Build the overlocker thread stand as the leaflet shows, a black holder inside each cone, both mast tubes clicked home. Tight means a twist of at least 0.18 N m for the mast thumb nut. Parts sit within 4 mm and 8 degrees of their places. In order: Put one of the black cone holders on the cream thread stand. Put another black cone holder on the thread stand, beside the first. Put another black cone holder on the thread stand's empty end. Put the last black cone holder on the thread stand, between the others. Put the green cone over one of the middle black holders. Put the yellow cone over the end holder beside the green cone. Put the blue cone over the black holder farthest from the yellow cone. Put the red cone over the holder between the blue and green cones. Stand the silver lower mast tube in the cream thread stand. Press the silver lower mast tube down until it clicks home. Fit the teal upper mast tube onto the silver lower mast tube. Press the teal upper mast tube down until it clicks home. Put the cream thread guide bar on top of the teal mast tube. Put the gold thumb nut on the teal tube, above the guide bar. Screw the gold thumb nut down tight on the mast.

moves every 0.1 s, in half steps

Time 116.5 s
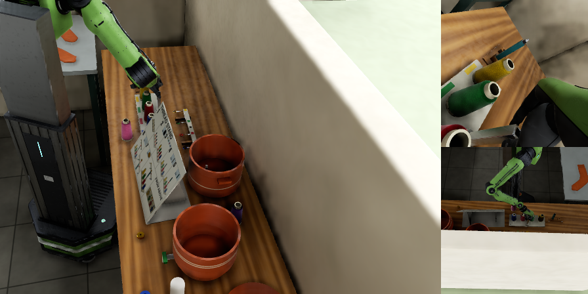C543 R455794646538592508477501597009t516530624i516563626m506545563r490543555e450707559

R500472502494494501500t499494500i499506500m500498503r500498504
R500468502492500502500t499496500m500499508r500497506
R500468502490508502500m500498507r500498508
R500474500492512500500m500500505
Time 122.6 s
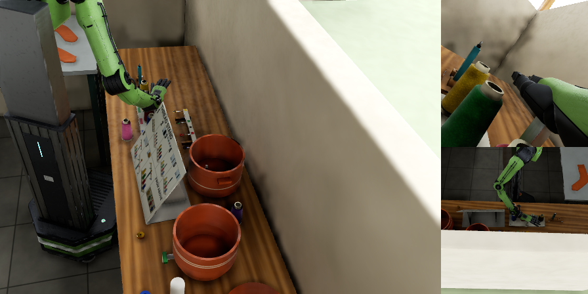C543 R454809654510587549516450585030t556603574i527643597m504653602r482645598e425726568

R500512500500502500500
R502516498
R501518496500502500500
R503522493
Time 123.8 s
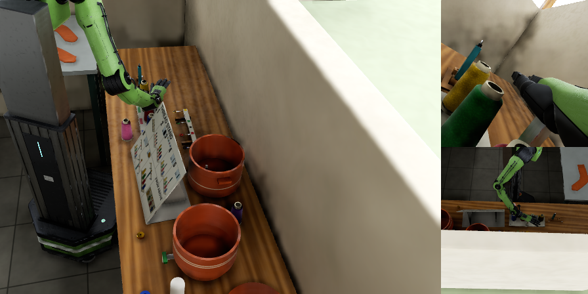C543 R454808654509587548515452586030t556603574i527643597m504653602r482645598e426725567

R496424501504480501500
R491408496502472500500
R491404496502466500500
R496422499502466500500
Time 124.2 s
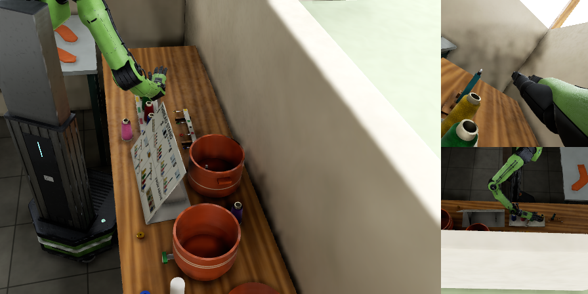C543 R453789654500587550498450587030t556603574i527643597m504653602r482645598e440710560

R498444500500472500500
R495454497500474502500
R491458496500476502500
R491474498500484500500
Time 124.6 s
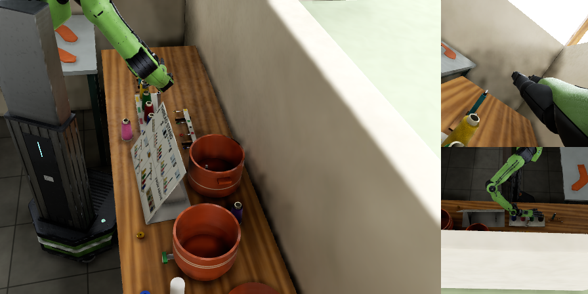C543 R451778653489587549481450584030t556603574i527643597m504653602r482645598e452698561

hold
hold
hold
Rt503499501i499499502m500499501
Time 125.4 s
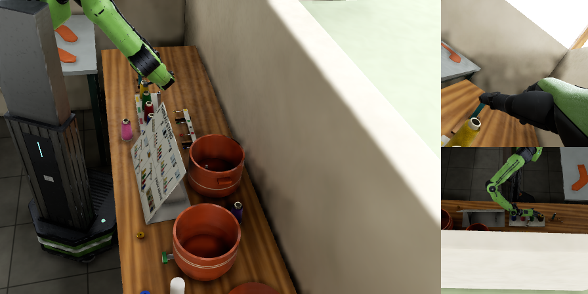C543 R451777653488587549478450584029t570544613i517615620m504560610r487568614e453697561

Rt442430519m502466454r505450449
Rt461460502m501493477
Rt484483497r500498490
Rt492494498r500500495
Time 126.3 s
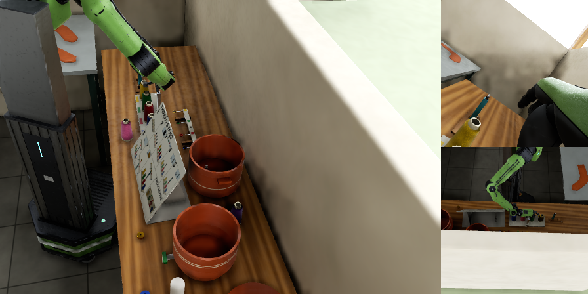C543 R451777653488587549478450584072t515488623i515606623m506544574r490540566e453697561

B500500522
R500498502 B500500541
B500500552
B500500554
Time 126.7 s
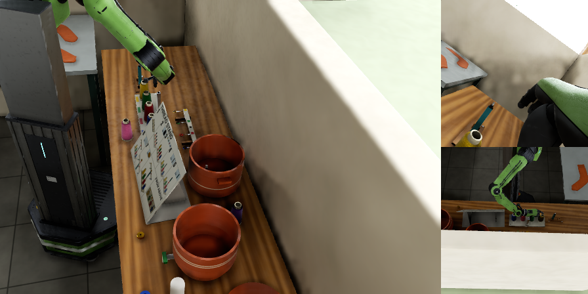C543 R445777664483587547470450581072t515488623i515606623m506544574r490540566e457696573

B500500546
B500500529
B500500511
hold
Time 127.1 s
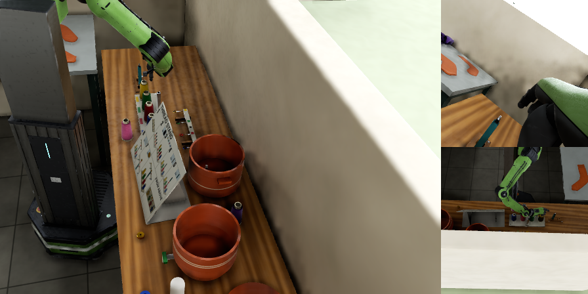C543 R438777673478587545462450578072t515488623i515606623m506544574r490540566e459696584

R502502498
hold
hold
hold
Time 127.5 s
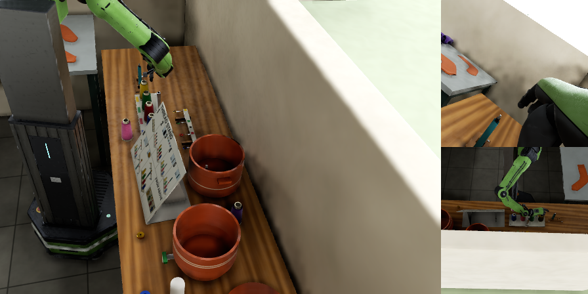C543 R439777673479587545462450578072t515488623i515606623m506544574r490540566e459697583

hold
hold
R479498515502502489500t500512502i500487502
R460496532503506477500t500518502i500481502
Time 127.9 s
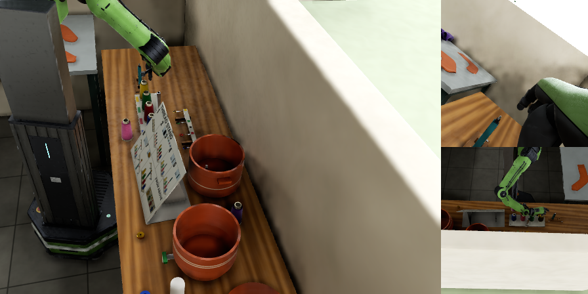C543 R437777674482587546461451578067t515491623i515602624m506544574r490540566e458697583

R459500538502512473500t500516501i500484501
R468504538500518473500t500512500i500487500
R474506539498522474500t500513500i500487500
R481506541496524474500t500514500i500488500
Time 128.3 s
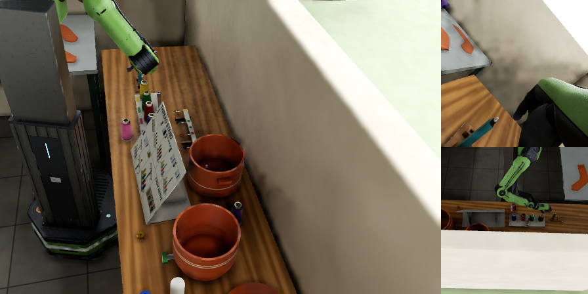C543 R430778684509588546463460584033t515513625i515578625m506544574r490540566e449707580

R486506540493522477500t500502500i500499500
R486506540489522478500t500505499i500495499m500500499r500500499
R485506542485522481500t500502500i500496500m501500500r500500499
R485506544481520482500t500503500r500500501
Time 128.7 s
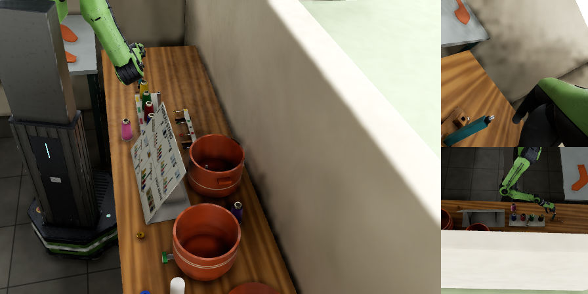C543 R428779692530589535472473592025t515519624i515573625m507544574r490540566e434722582

R482508545478514484500i500499500r500500501
R478510546475510487500t500507499i500494499m499500499r500500499
R475518551473504488500t500502500i500499500m499500500r500500499
R476522548471500490500t500506499i500495499m500500499r500500499
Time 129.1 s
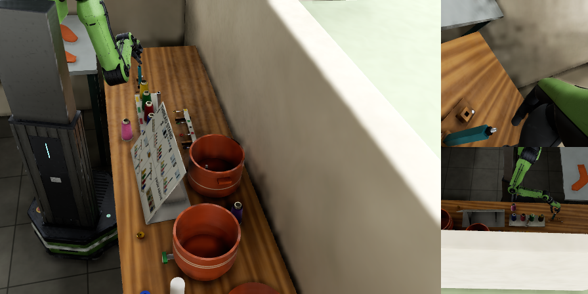C543 R424783702541590515476494597019t515523624i515570625m506544574r490540565e417736597

R484514530483498496500t500499501i500503501m500500501r500500501
hold
R500502498500500500500t500497500
R502500498500500500500
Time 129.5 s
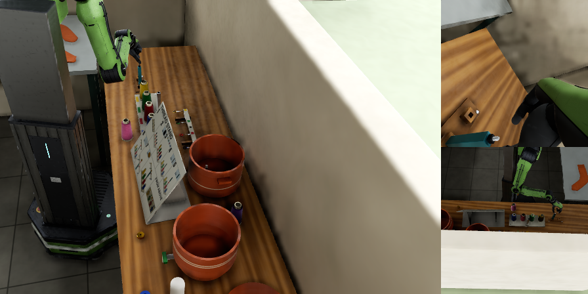C543 R423784705542590511476500597021t515522624i515572626m506544574r490540566e413739604

hold
R498504502
R500520500
R501538496
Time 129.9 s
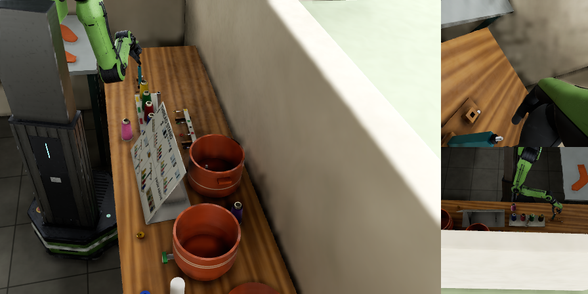C543 R423787705542590511475500597022t515521624i515572626m506544574r490540566e412739604

R501546496498498500500
R500544498t500504500i500495499
R500536500500500502500i500494499
R500528500t500504500i500495500
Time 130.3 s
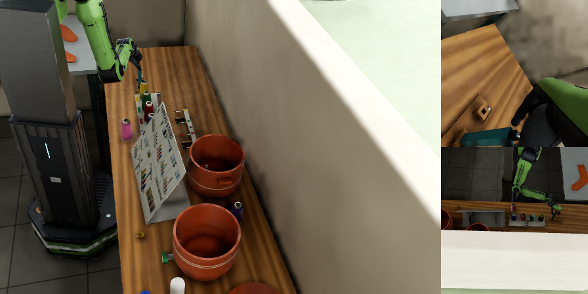C543 R423796704541591510475500597016t515525624i515568625m506544574r490540566e411739604

R500516498t500503500i500497500
Rt500503500i500496500
Rt500503500i500496500
Rt500504500i500496500
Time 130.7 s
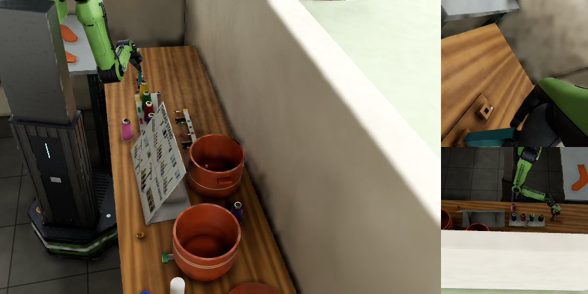C543 R423797704541591511475500597012t515527624i516564625m506544574r490540566e410740604

Rt500499500i500496500
Ri500496500
Ri500496500
Ri501495500
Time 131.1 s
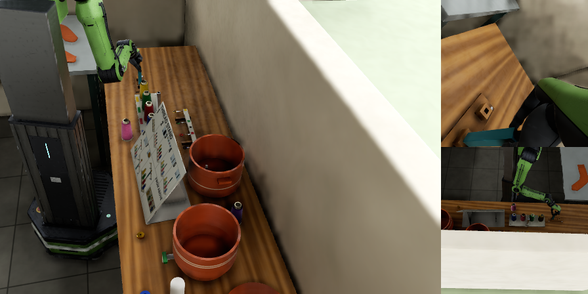C543 R423797704541591511475500597010t515526624i516559625m506544575r490540566e410740604

Ri501495500
Ri501495500
Rt500501500i500498500
Rt500507499i500495498m500500499r500500499
Rt501513497i501491496m500500497r500500497
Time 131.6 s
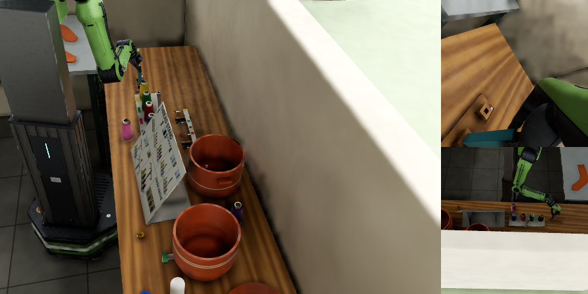C543 R423797704541591511475500597009t515526624i516555626m506544574r490540566e410740604

Rt501515496i502489495
Rt501513497m500500497r500500497
Rt501513497i502487495m500500497r500500497
Rm500500497r500500497
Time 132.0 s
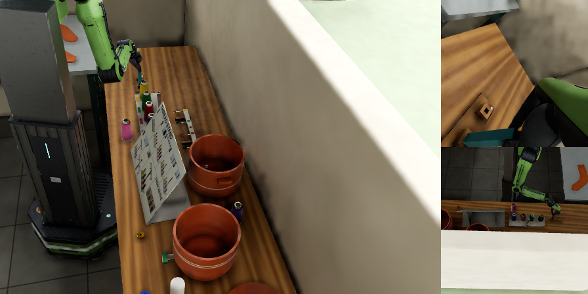C543 R423797704541591511475500597007t515528624i516555625m506544570r490540561e410740604

R500490500m500500497r500500497
R498480500
R498476500m500500497r500501497
R500474500
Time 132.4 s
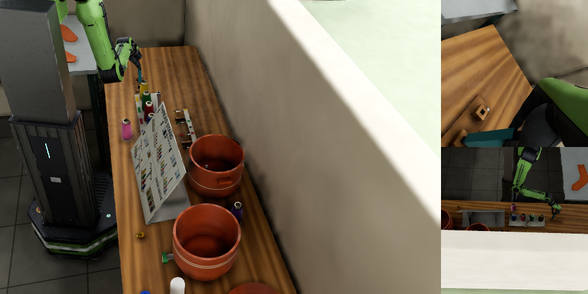C543 R423794704541591511475500597007t515528624i516555625m506544567r490541559e411739604

R500474500500500498500m500500497r500501498
R502474500
R518462480512500499500m500501497r500501499
R540446450522498499500
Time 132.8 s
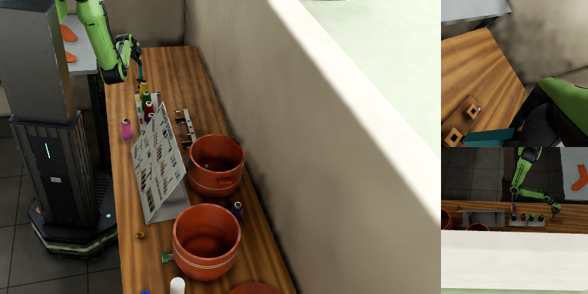C543 R424787703542590513475497597007t515528624i516555625m506545564r490542557e414738600

R550438431524492499500
R549434427518484500500
R532436435507478503500
R515440449497476503500
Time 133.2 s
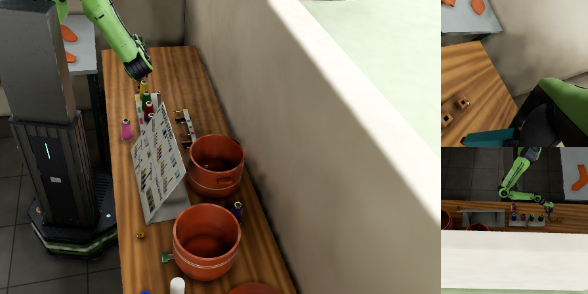C543 R434771687538588530462485591007t515528624i516555625m506545563r490542556e443716583

R501444459488478503500
R496448464482480500500
R501458469478484495500
R509468477479488488500
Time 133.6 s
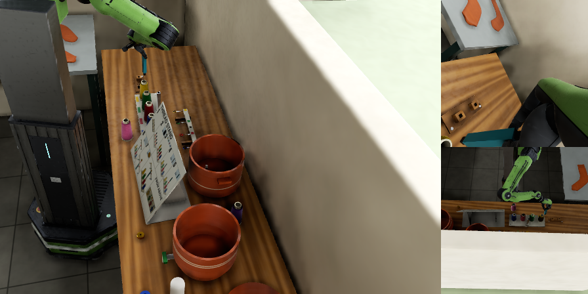C543 R433762680535591524451496587007t515528624i516555625m506545563r490542556e467687593

R508480490486494491500
R503492497495498495500
hold
hold
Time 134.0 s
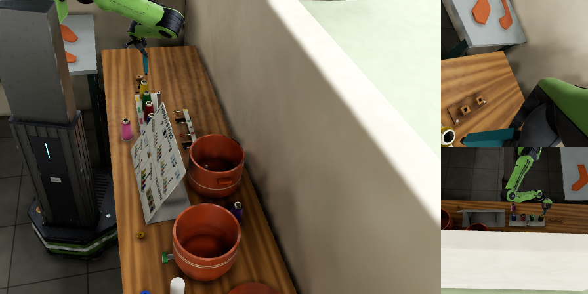C543 R434759678538590519448504585007t515528624i516555625m506545563r490542556e472678600

hold
B500500493
B500500478
B500500459
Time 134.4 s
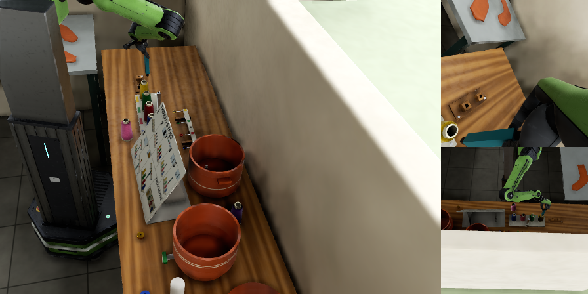C543 R437759676539590518450504587007t515528624i516555625m506545563r490542556e472678597

B500500446
R501500496 B500500438
B500500437
B500500441
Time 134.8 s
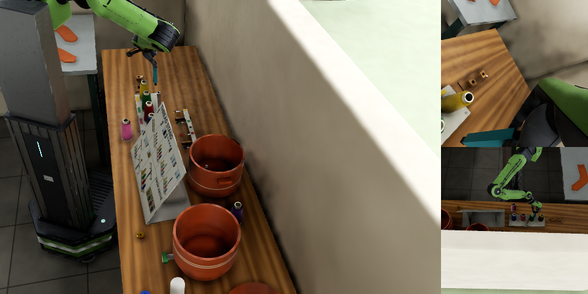C543 R450760656542590510469504595007t515528624i516555625m506545563r490542556e469678574

B500500452
B500500467
B500500485
R498498502
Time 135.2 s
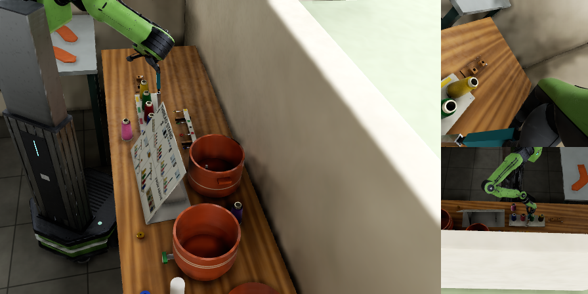C543 R454759647542590507477504597007t515528624i516555625m506545563r490542556e465678561

hold
hold
hold
hold
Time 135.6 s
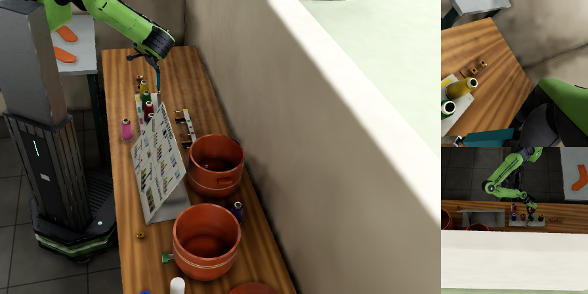C543 R454759648542590507477504597007t515528624i516555625m506545563r490542556e465678562

R502504498
R502508498500502500500
R502510498502502500500
R500508498502500500500
